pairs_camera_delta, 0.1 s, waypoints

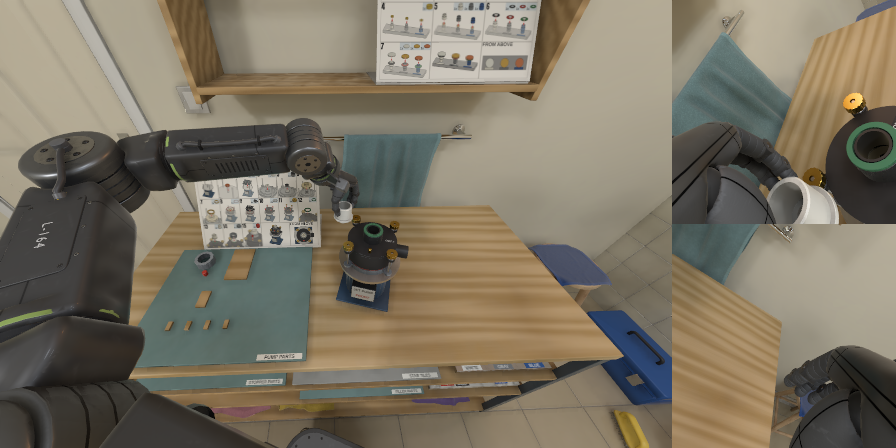R 478 75 264, 0 74 67, 31 -64 71, 81, tips 13 -10 103, 18 89 104, 3 90 105, -11 90 102, -24 88 86. L 20 -40 540, 0 75 67, -64 51 -57, 33, tips 13 -16 104, 20 -61 105, 5 -61 105, -9 -35 47, -18 -35 42. Base. Head 18 42. Camera 616, 0 -74 -67

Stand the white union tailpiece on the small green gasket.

R: position x=+0 y=+0 z=+0 rotation rx=+0.1 ry=+0.0 rz=+0.0 | L: position x=+57 y=+1 z=-30 rotation rx=+0.1 ry=-0.2 rz=-0.6 grip=-14 thumb thumb_x=+1 thumb_y=-11 thumb_z=-2 index index_x=-1 index_y=+6 index_z=-1 middle middle_x=+0 middle_y=+6 middle_z=-2 ring ring_x=+0 ring_y=+0 ring_z=+0 little little_x=+1 little_y=+1 little_z=+1 | base forward=+0 left=+0 turn_left=+0.0 | head pan=-0.3 tilt=+0.1
